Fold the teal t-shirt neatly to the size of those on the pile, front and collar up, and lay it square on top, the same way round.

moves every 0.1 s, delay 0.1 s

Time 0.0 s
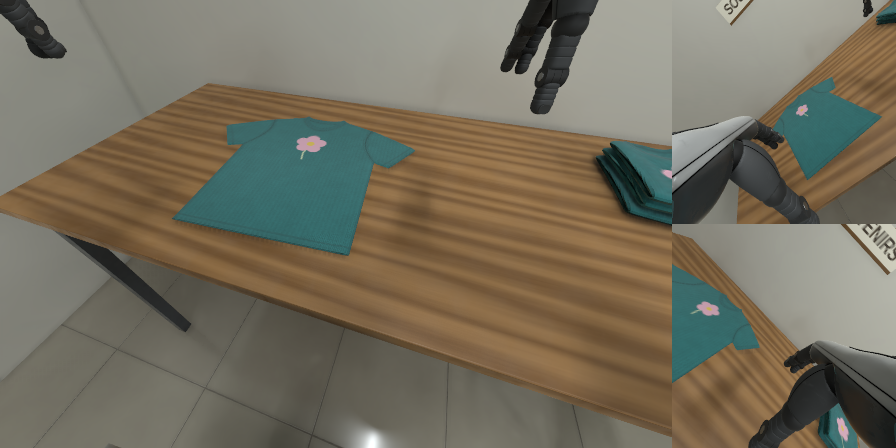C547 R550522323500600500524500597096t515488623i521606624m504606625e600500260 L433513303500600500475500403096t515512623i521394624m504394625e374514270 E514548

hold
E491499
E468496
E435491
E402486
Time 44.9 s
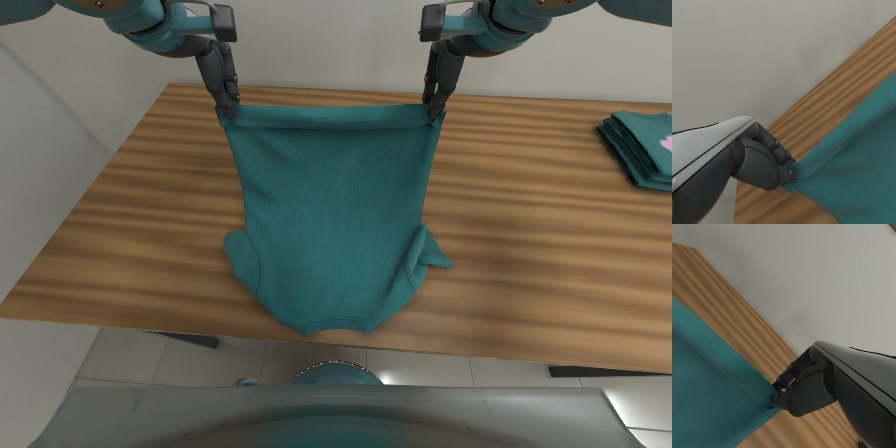C558 R538558339500600501500499600000t515537625i521550626m503546624e606515287 L459558339500600501500501400000t514462625i521449626m505451626e391515286 E500558

R500500484 L501500485499501500500 B515500500
R500500485 L500500485 B515500500
R500499485 L500499485 B515500500
R501500486 L500500486 B514500500
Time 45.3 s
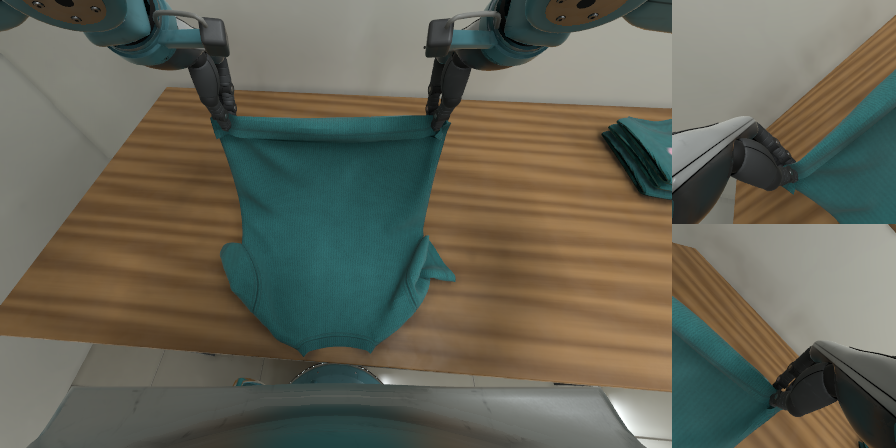C558 R538557333500600501500499600000t515537625i521550626m503546624e608514286 L460557333500600500500500400000t514462625i521449626m505451626e390514284 E500558

R501500487 L500500487 B513500500
R500500487 L500500487 B512500500
R500500488 L500500488 B511500500
R500500489 L500500489 B511500500
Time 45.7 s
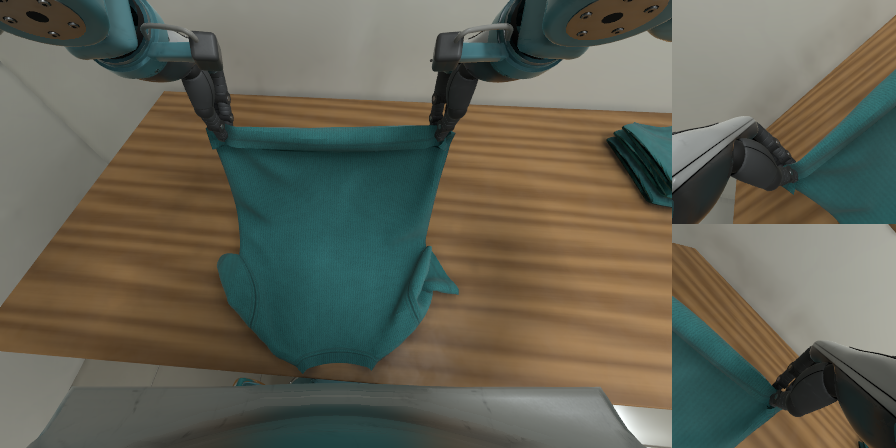C558 R538558327500600500500500600000t515537625i521550626m503546624e609513284 L460558327500600500500500400000t514462625i521449626m505451626e388514283 E500558

R500500490 L500500490 B510500500
R500500491 L500500492 B509500500
R500500492 L500500492 B508500500
R500500493 L500500493 B507500500
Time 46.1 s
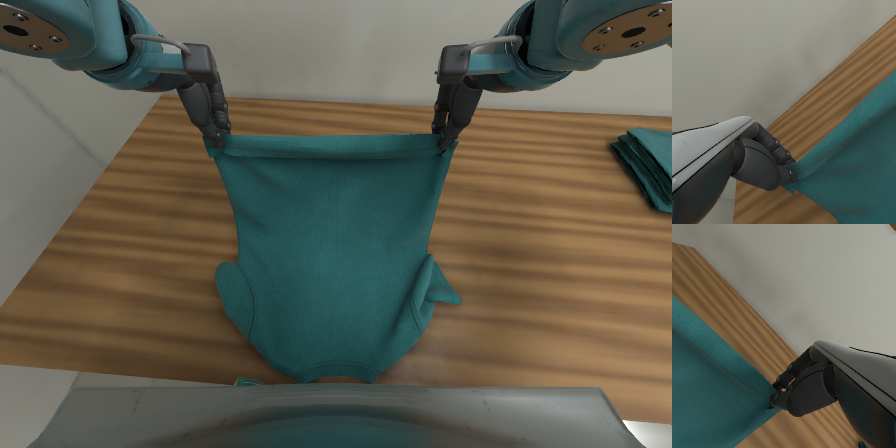C558 R538558323500600500500500600000t515537625i521550626m503546624e610513283 L460558324500600500500500400000t514462625i521449626m505451626e388514282 E500558

R500500495 L500500494 B505500500
R500499496 L500499495 B504500500
R500499496 L500499497 B503500500
R500500498 L500500499
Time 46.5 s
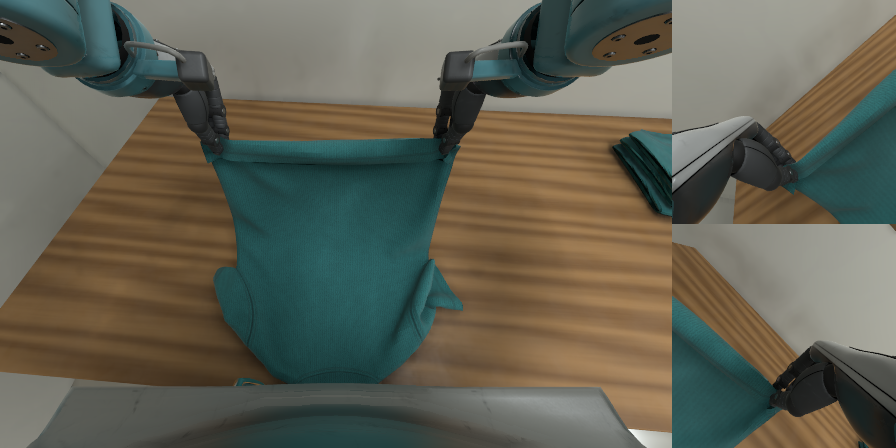C558 R538557321500600500500500600000t515537625i521550626m503546624e610513283 L460557322500600500500500400000t514462625i521449626m505451626e387514282 E500558

hold
L500500499
hold
R500500500
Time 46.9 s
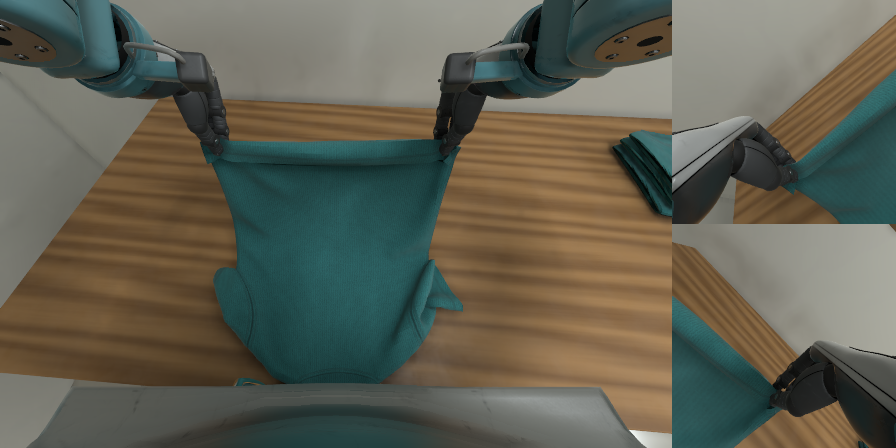C558 R538558321500600500500500600000t515537625i521550626m503546624e610513283 L460558321500600500500500400000t514462625i521449626m505451626e387514282 E500558

hold
hold
R500500500
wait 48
R500502503 L500502502
R500505505499500500500 L500505505499500500500
R500509508498500500500 L500509509498500500500
R500512511498500500500 L499512512498500500500
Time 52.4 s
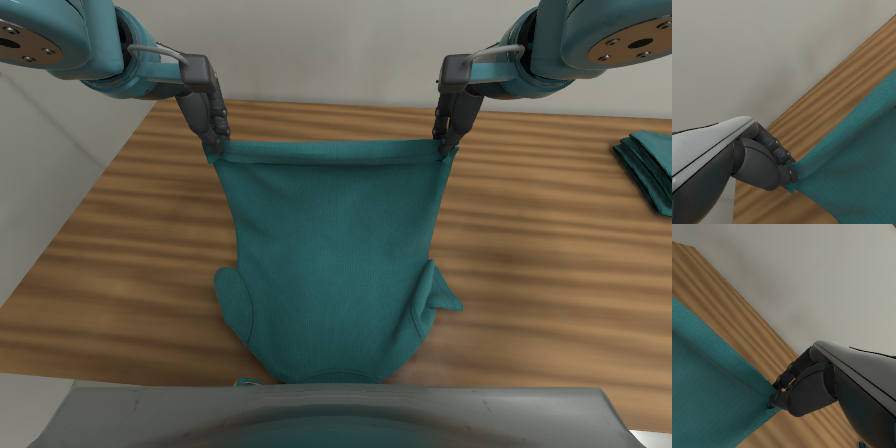C558 R538559323500600499500501600000t515537625i521550626m503546624e610514284 L460559323500600499500499400000t514462625i521449626m505451626e388515283 E500558

R500515515497500500500 L499515514497500500500
R500517517497500500500 L500517516497500500500
R500519518497500500500 L500519518497500500500
R500520518496500500500 L500520519497500500500
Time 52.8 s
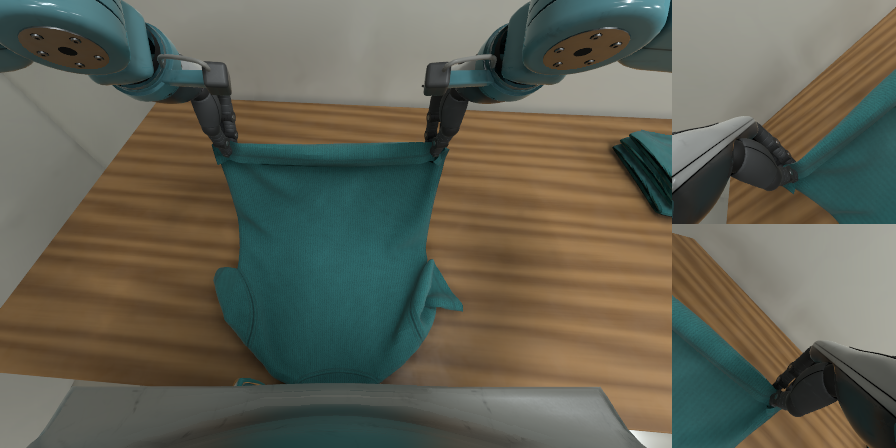C558 R538566329500600495501505600000t515537625i521550626m503546624e608518287 L460566329500600494500494400000t514462625i521449626m505451626e389519285 E500558

R500520518496500500500 L499520519496500500500
R500521518497500500500 L500521518496500500500
R500521518497500500500 L500521518497500500500
R500520518497500500500e493507507 L499521517497500500500e507507507
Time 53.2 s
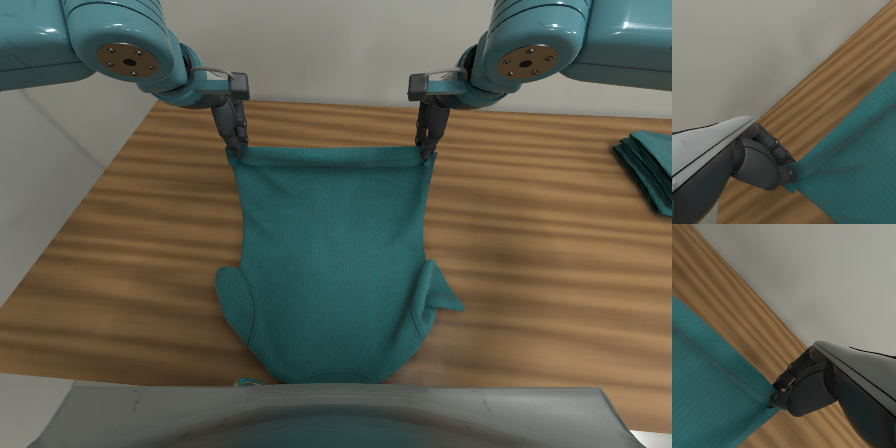C558 R538575336500599489500511599000t515537625i521550626m503546624e605523290 L459575337500599488500488401000t514462625i521449626m505451626e392523289 E500558

R500521518496500500500e492507507 L499521517496500500500
R500521518495500501500e490508508 L500520518495500499500
R500522517494500500500 L500521517494500499500
R500522516494500500500 L500522517494500500500
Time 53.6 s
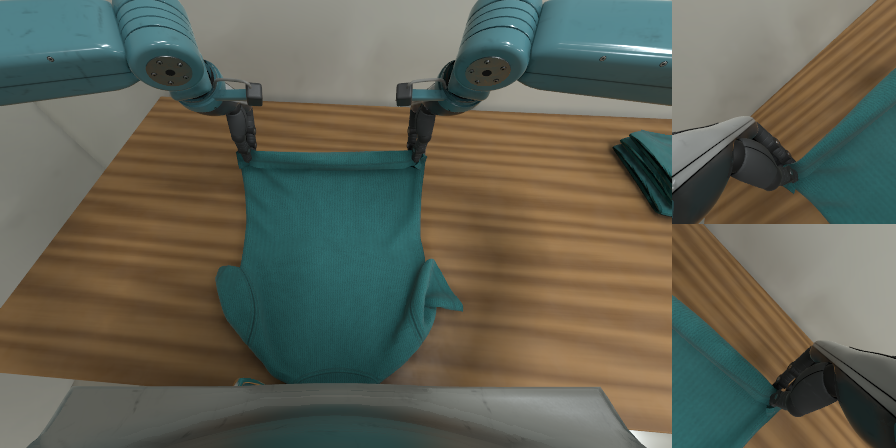C558 R538584344500598481500519598000t515538625i521550626m503546624e601527294 L459584344500598481500481402000t514462625i521449626m505451626e396527293 E500558

R500522517494500500500 L500522517494500500500
R501522517494500500500 L500522517494500500500
R500521517494500500500 L500522517494500500500
R500521517494500500500 L500522516494500500500
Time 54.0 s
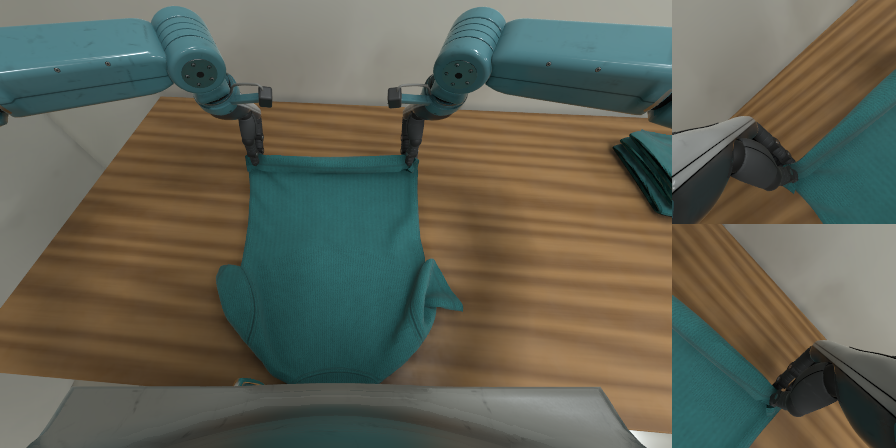C558 R538593351500596472500528596000t515538625i521550626m503546623e595532297 L459593351500596472500472404000t514462625i521449626m505451626e402532297 E500558

R500521517494500500500 L500521516494500500500
R500520516494500500500 L500520516494500500500
R500517514494500500500 L500517514494500500500
R500514511495500500500 L500514512495500500500
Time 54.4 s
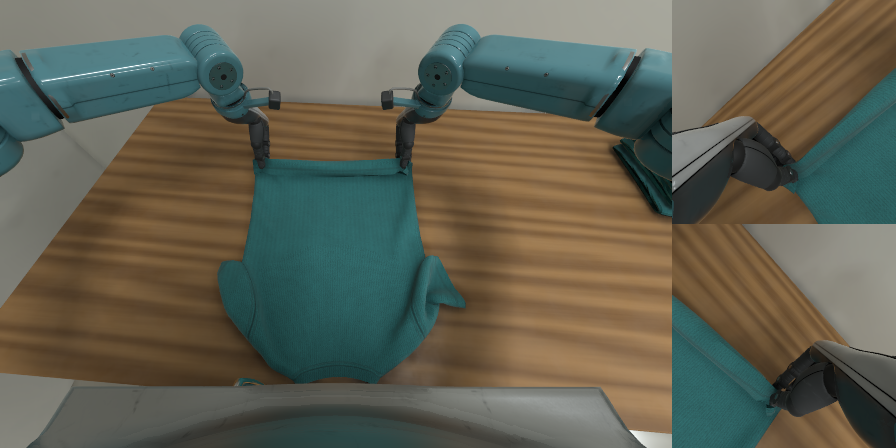C558 R538602358500593462500538593000t515538625i521550626m503546623e587537301 L459602358500593462500462407000t514462625i521449626m505451626e410537301 E500558

R500510508497500500500 L500510509497500500500
R500508506498500500500 L500507506498500500500
L500503503
L500501501
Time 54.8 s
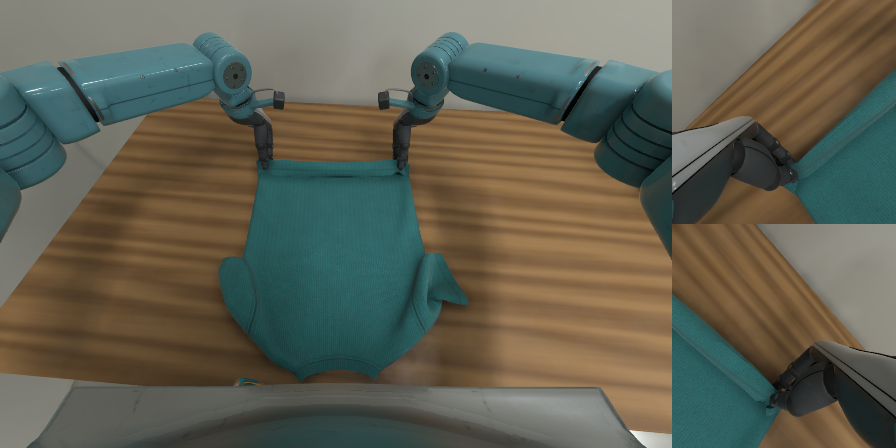C558 R538606361500591457500543591000t515538625i521550626m503546623e583540302 L459606361500590457500457410000t514462625i521449626m505451626e415539302 E500558

hold
hold
hold
hold
hold
L500500500
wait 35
R500500501t505536482 L500500501
R500500502t503525488i498486493m502499498 Lt504473488i499513493m500506495
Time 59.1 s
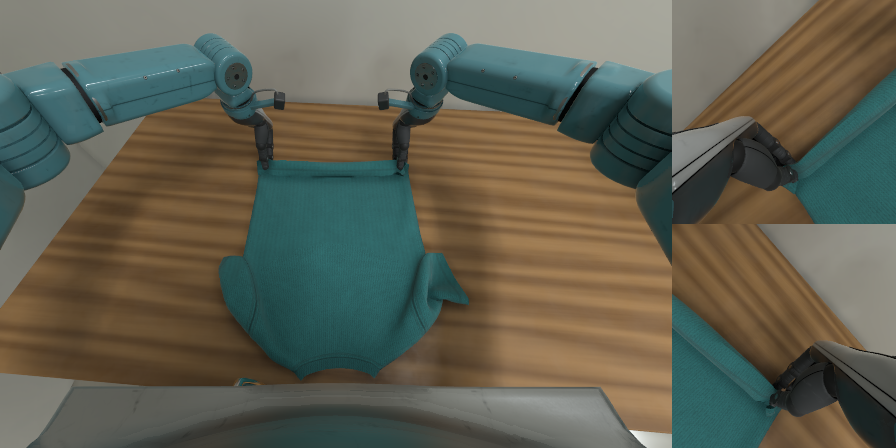C558 R538606361500591458500542591000t515538625i521550626m503546623e583540303 L459606361500591458500458409000t514462625i521449626m505451626e415539302 E500558

R500499502t501501498i500510501m501515502 L500499502t502499497i500492499m499487500
R500499502t500481500i501524500m500524502 L500499503t501519499i500480500m500477500
R500499503t501476500i503525499m501524501 L500499503t501525500i500475500m500473500
R500499503t500477501i502521499m501517500 L500499502t500524501i500478500m500482499
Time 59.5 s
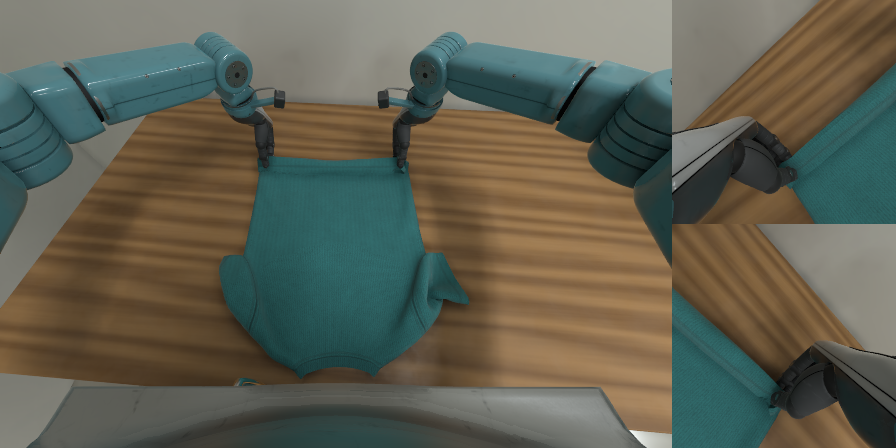C558 R538606362500591458500542591018t515531624i520565626m503564625e582540303 L459606362500591458500458409018t516469624i521436625m504435626e416539303 E500558

R500499502t500490500i501509499m501511500 L500499502t500511500i500490500
R499498502i500502500m500505500 L500498502t500502500i500498500
R499498502 L500499502
R500499502 L500499502
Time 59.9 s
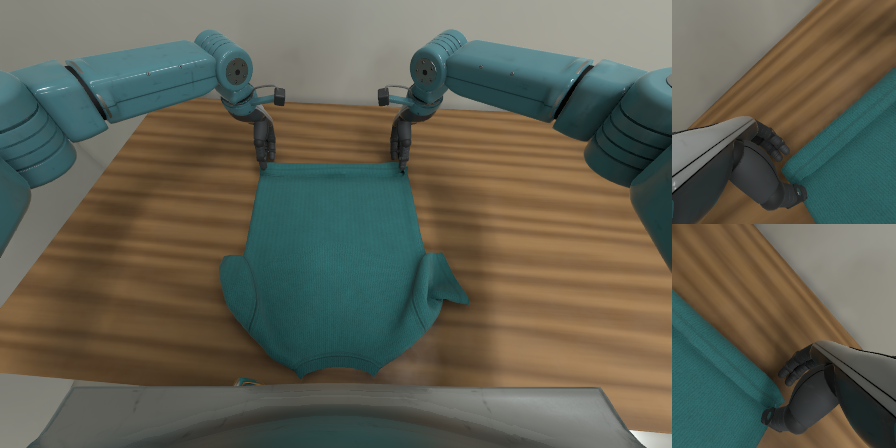C558 R538605363500591458500542591047t515515624i521578625m504577625e581540303 L459605363500591458500458409048t515485624i521422626m504422625e416539303 E500558

hold
hold
hold
R499500499501500500500 L500500500501500500500
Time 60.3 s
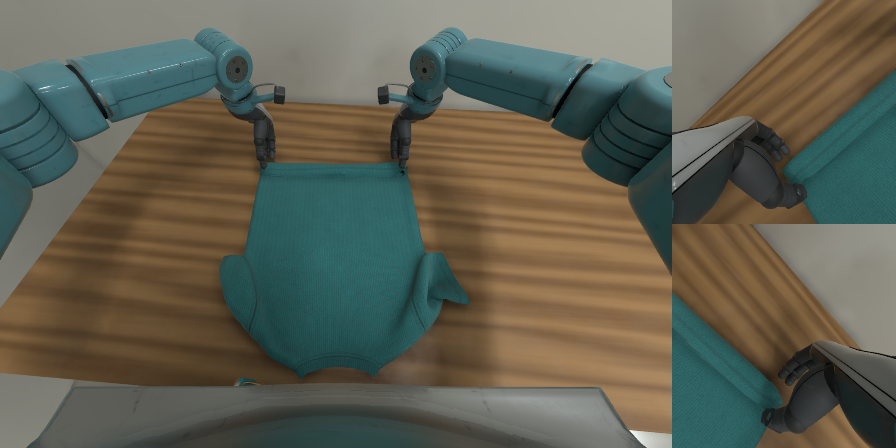C558 R538605363500591458500542591047t515515624i521578625m504577625e581540303 L459605363500591458500458409047t516484624i521422626m504422625e416539303 E500558

R499500499502500500500 L501500499502500500500
R499499499504500500500 L501499498504500500500
R499498498505500500500 L501498498505500500500e491494497
R499498497505500500500e510494497 L501498498506500500500
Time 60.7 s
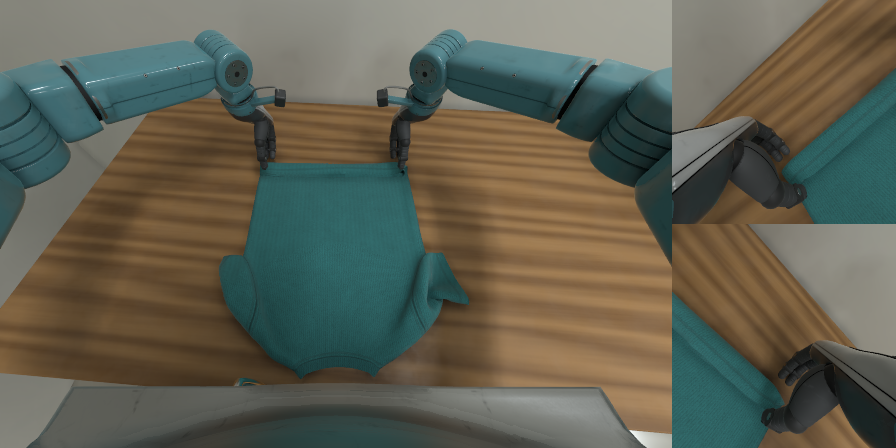C558 R537605363500593463500537593047t515515624i521578625m504577625e584539302 L460605363500593463499463407047t516484624i521422626m504422625e414538302 E500558

R498499497506500500500 L502499497506500500500
R498499497507500500500 L502499497507499500500
R498499497507500500500 L503498497507500500500
R498499497507500500500 L503499497507500500500
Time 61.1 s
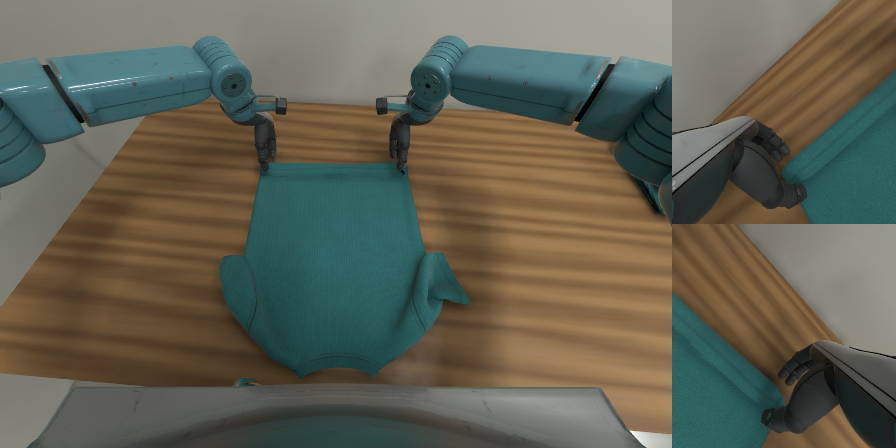C558 R536604362500596472500528596047t515515624i521578625m504577625e588537301 L461604362500596472500472404047t516484624i521422626m504422625e410537301 E500558

R497499497507500500500 L503500497507500500500
R497499497507500500500 L503500497507500500500
R497499497507500500500 L503499497507500500500
R497500497507500500500 L504499497507500500500
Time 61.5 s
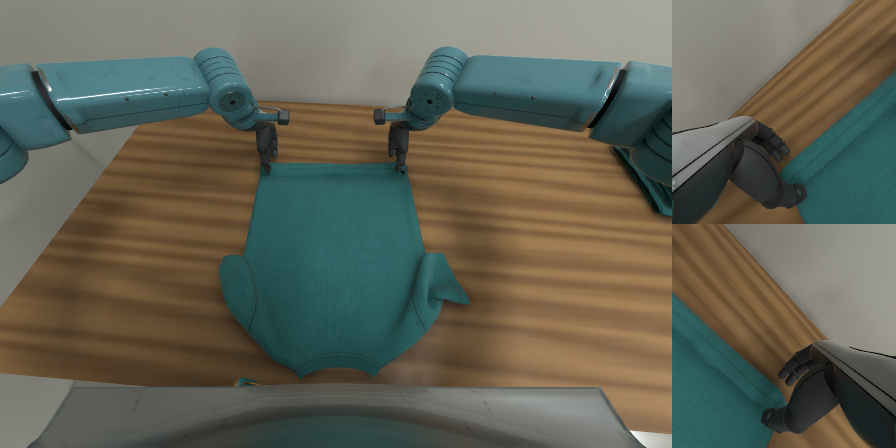C558 R535604361501598482500518598047t515515624i521578625m504577625e591537300 L462604361500598483500483402047t516484624i521422626m504422625e407537299 E500558

R497500497507500500500 L503500497506500500500
R497500497506500500500 L503500497506500500500
R497500497506500501500 L504500498507500500500
R496501497507500500500 L504500498507500500500e497498498
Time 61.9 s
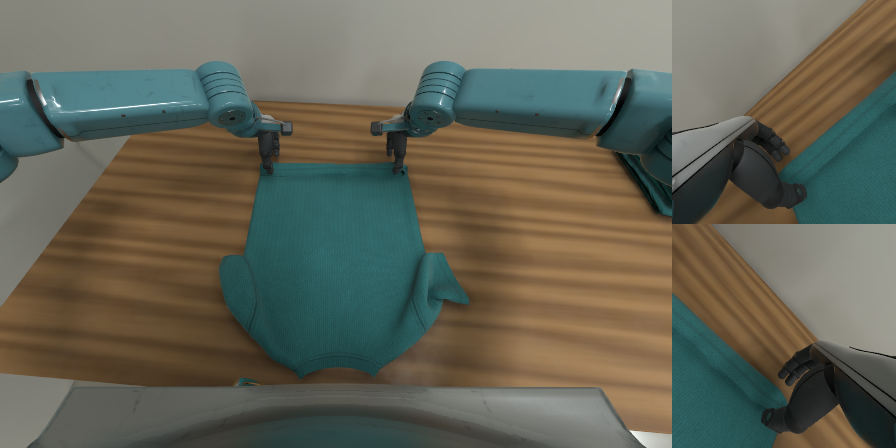C558 R534604360500600492500508600047t515515624i521578625m504577625e593537298 L464604360500600493500493400047t516484624i521422626m504422625e405537298 E500558

R496501497507500500500 L504500497507500500500
R496500497507500500500 L504500497507500500500
R497501498507500500500e502500499 L504502497507500500500
R496502498507500500500 L506502497507500500500
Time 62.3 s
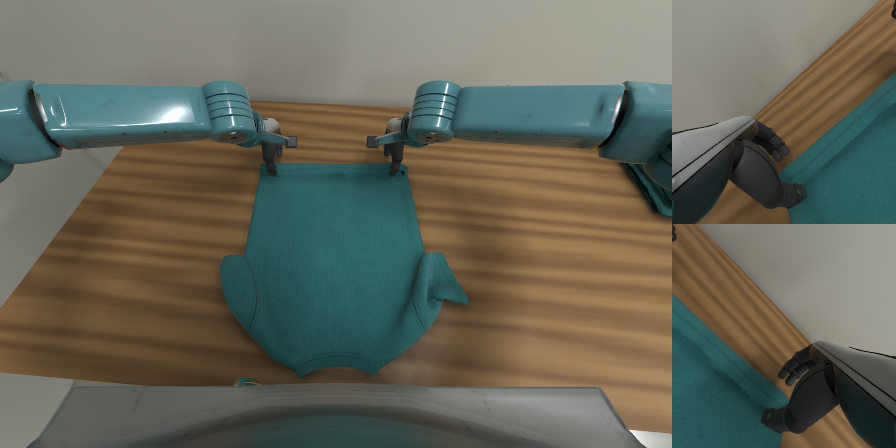C558 R532604359500600503500497600047t515515624i521578625m504577625e594538298 L466604360500600503500503400047t516484624i521422626m504422625e404538298 E500558

R494503497507500500500 L507503497507500500500
R494504496507500500500 L507504497507500500500
R494505497507500500500 L507505497507500500500
R494504498507500500500 L507505497507500500500
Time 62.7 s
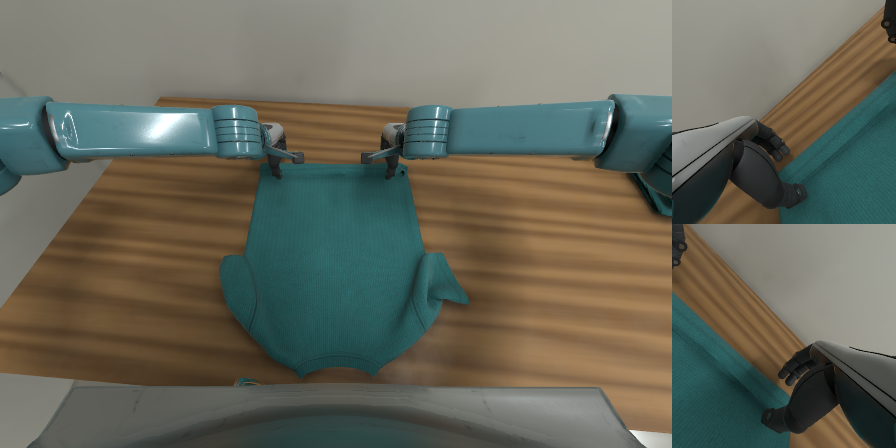C558 R530606359500599514500486599047t515515624i521578625m504577625e594541298 L468606359500599514500514401047t516484624i521422626m504422625e404541298 E500558

R494504497507500500500 L506504498507500500500
R496504498507500500500 L504503498507500500500
R497503499506500500500 L503503499506500500500
R499502503504500500500 L502503503504500500500
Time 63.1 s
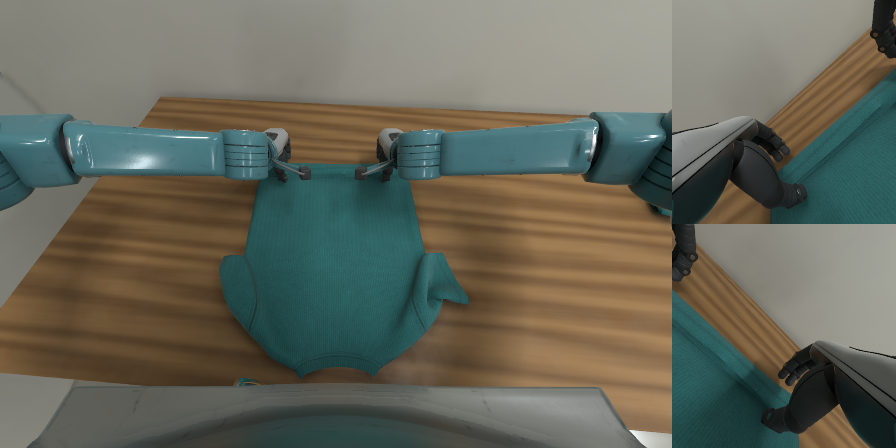C558 R528607358500597524501476597047t515515624i521578625m504577625e593544298 L470607358500597524500524403047t516484624i521422626m504422625e405544298 E500558

R499501509503500500500 L501501509503500500500e504499502
R500501517 L500501517
R500501522e492497504 L500500522
R500500523 L500500523
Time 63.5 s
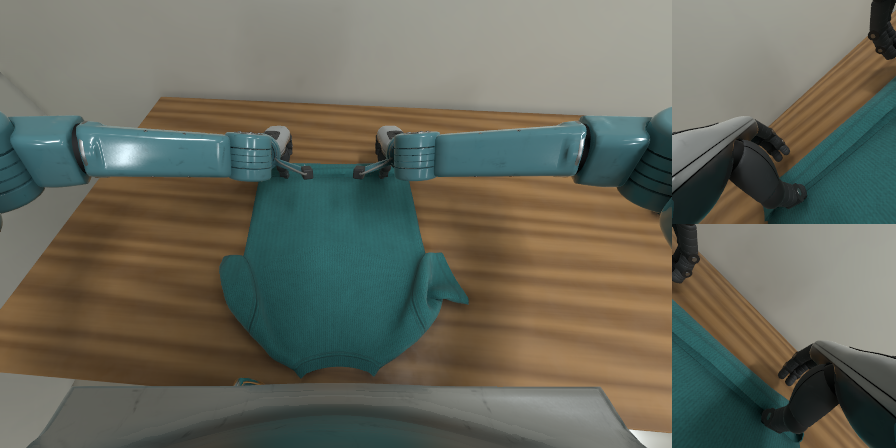C558 R528608365500597526501474597047t515515624i521578625m504577625e591544299 L471608365500597526500526403047t516484624i521422626m504422625e407544299 E500558

R500499521 L500499521
R500500520 L500500520
R500500520 L500500520
R500500520 L500500520
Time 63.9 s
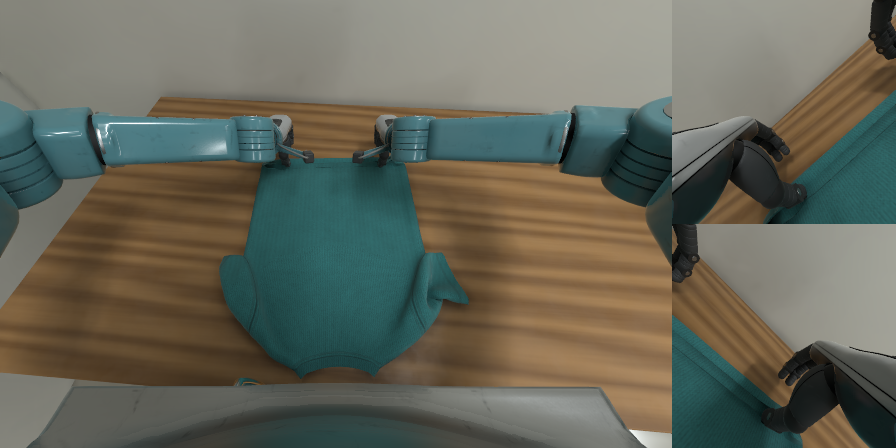C558 R528608374500597526500474597047t515515624i521578625m504577625e587544301 L471608374500597526500526403047t516484624i521422626m504422625e411545301 E500558

R500499520 L499499520e510498505
R499499520e489498504 L500499520e511497505
R500498520e488497504 L500499520
R500498517 L500499517
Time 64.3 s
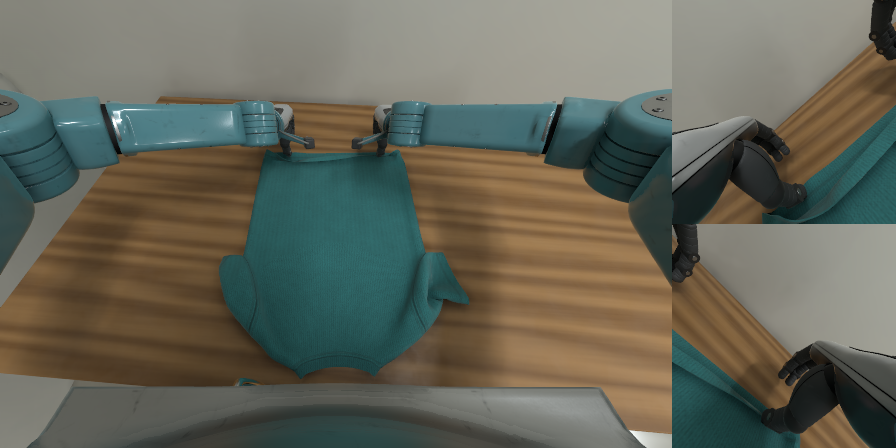C558 R528607382500597526500474597047t515515624i521578625m504577625e582544302 L471607382500597526500526403047t516484624i521422626m504422625e416544302 E500558

R500499514 L500499514
R500500511 L500499511
R500499508 L500499508
R500499504 L500499504
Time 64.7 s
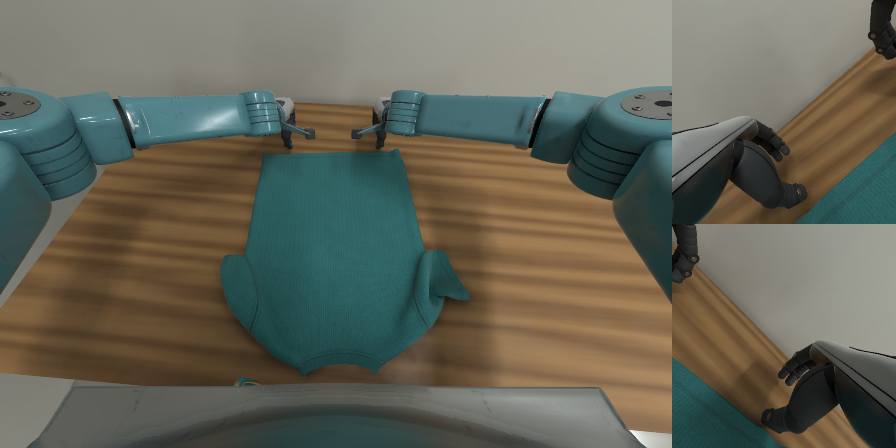C558 R528607387500597526500474597047t515515624i521578625m504577625e579544303 L471607388500597526500526403047t516484624i521422626m504422625e419544303 E500558

hold
hold
R499498497500498500500 L499499499500501500500t500497500i500503500m500502500
R498495494499497499500 L498498498499503501500t500494500i500505500m500505500
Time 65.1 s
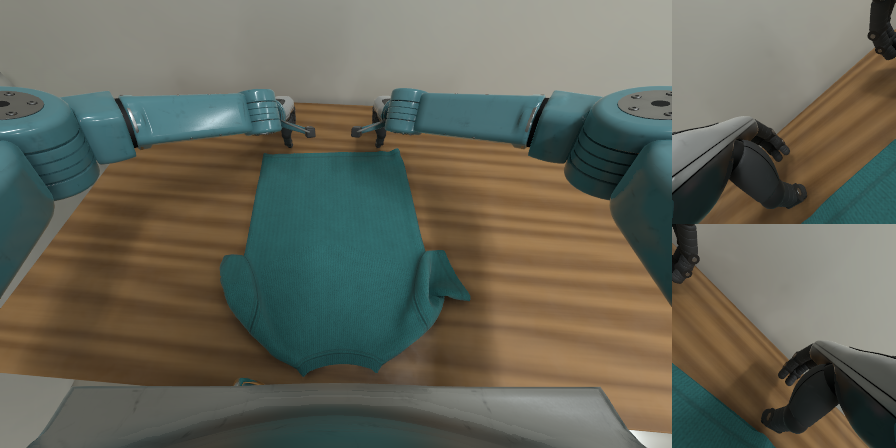C558 R528607387500597526499474597047t515515624i521578625m504577625e579544303 L471607388500597526499526403046t516484624i521423626m504422625e419544303 E500558

R497491491499496499500 L498497498499504501500i500505500
R496490489499495499500 L498496497499505501500t499496500i500506500m500505500
R495487486498494499500 L497495496499506501500t499496500m500505500
R493485483497492498500 L496494495499507501500t500493499i500505499m500502500
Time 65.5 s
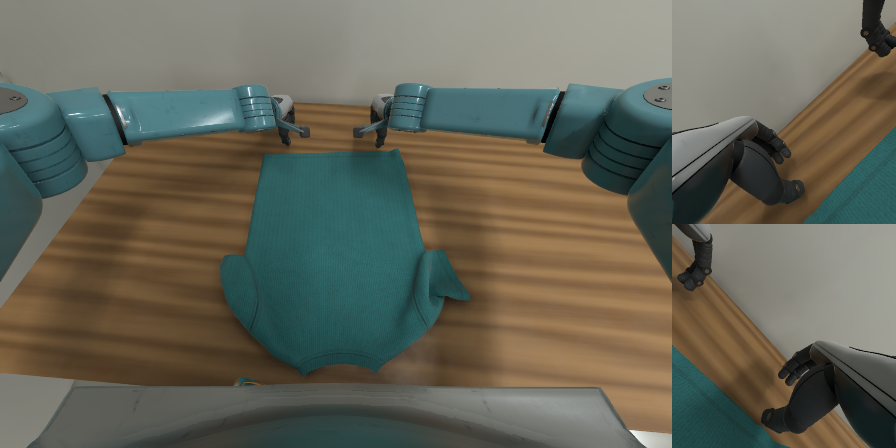C558 R526602382500597524492476597047t515515624i521578625m504577625e583541302 L470605386500597525492525403034t515478624i521429626m504428625e416542303 E500558

R492485481497491498500e510483498 L495493495499509502500t500499500i500501500m500501500
R490485479497490498500 L495493494498510502500t501495499i500504499m500502500
R488488476497489498500 L495493494498511502500t500502500i500499500m500501500
R486492473497488497500 L495492494498511502500
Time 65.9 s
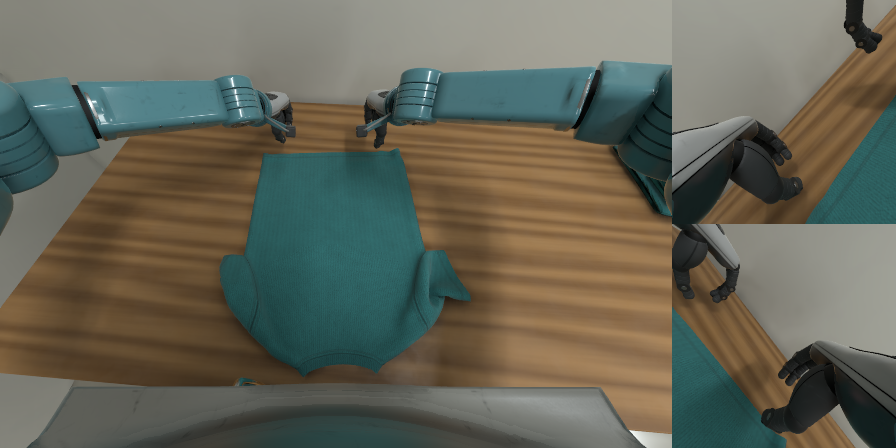C558 R521596373500598520477480595047t515515624i521578625m504577625e587534301 L468602384501597523477522405027t515473624i521433625m504431625e411538301 E500558

R485495472497487498500 L496493493498511503500e492485497
R483496473497487498500 L495493494498512503500
R481497473498487498500 L495494494497512502500
R479497473498487499500e499491500 L495495494497512502500
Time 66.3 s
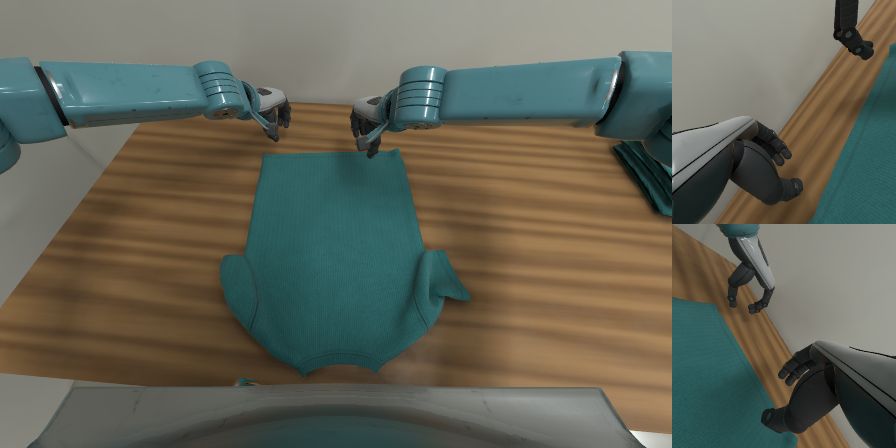C558 R514594361500599517458484590047t515515624i521578625m504577625e589532300 L466599381501598519460518410030t515476624i521431625m504431625e408533300 E500558

R478496472497487499500 L496496494498512503500
R477497472497487498500 L497497494498511503500
R476498472498487498500 L497499494497511502500
R476498473498488499500 L497499495498512501500
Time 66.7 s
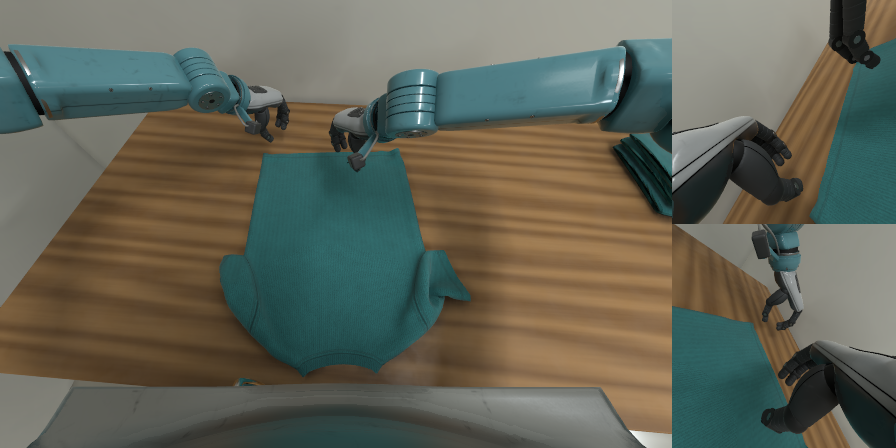C558 R504593349499599514441488580047t515515624i521578625m504577625e587528301 L464598378500599516445513418030t515476624i521431625m504431625e406530299 E500558

R475498472498488499500 L496500495498512501500
R474498472498487499500 L497500494498512501500
R474498472497487499500e484493504 L497500494498513501500
R474499472497487498500e483491504 L497501494498513501500
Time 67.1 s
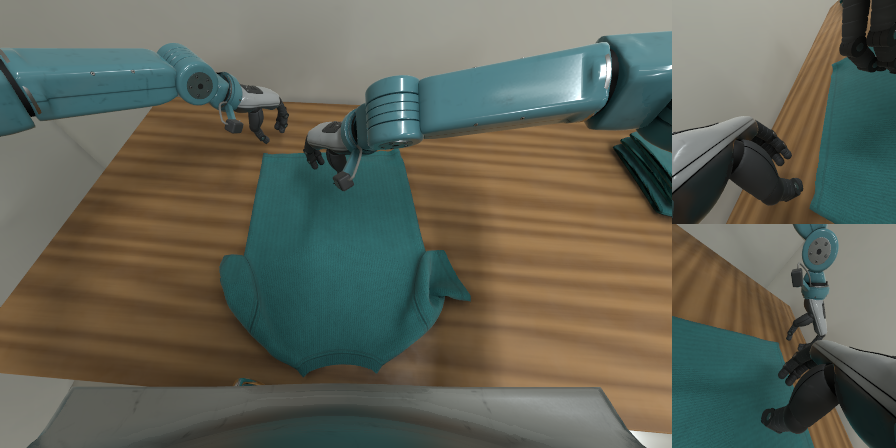C558 R493592337498599510427492568047t515515624i521578625m504577625e581527303 L463598376501599513430511429030t515476624i521431625m504431625e403533298 E500558

R475499472498487498500e482494504 L497501495498512501500
R475499472498487499500e484495503 L498501495498512502500
R475499472498487499500 L498501495498512502500
R475499472498487499500 L498501495499512501500
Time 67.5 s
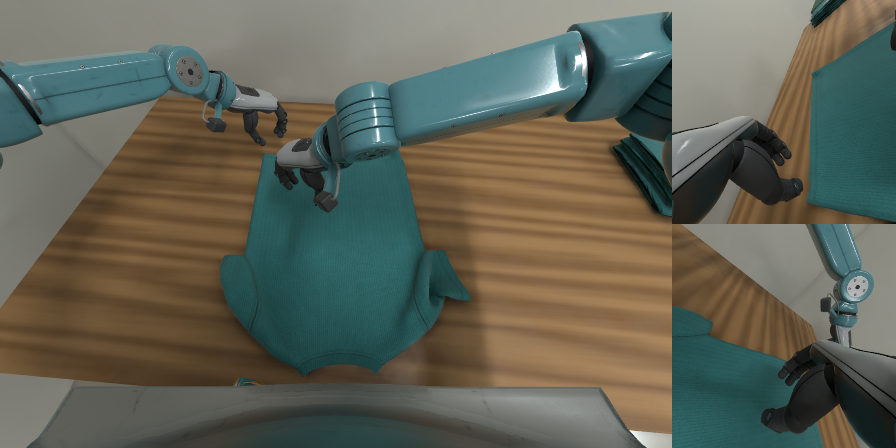C558 R482592324499600507415495553047t515515624i521578625m504577625e573524304 L462598374501599510419507442030t515476624i521431625m504431625e403537297 E500558

R476500472498488499500 L498502496498512501500
R478501472498488499500 L498501496498512501500
R478503472498487499500 L499502495498512501500
R478505472498487499500 L498503496498512501500
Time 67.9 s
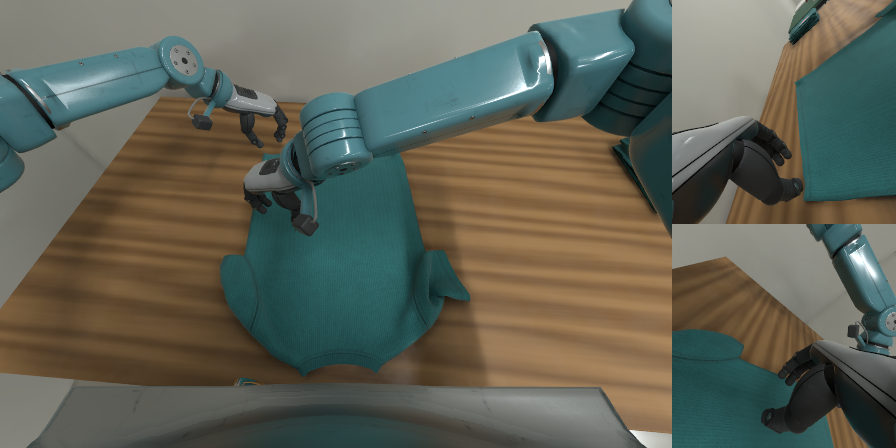C558 R472592312500600505407498536047t515515624i521578625m504577625e565525305 L461599371502600507409505458030t515476624i521431625m504431625e405540298 E500558

R478507472498488500500e478502501 L498504496498512501500
R479509472498488500500 L499504496498512501500
R480510473499488500500 L499504496498511501500
R481511475499489500500 L499504497498510501500
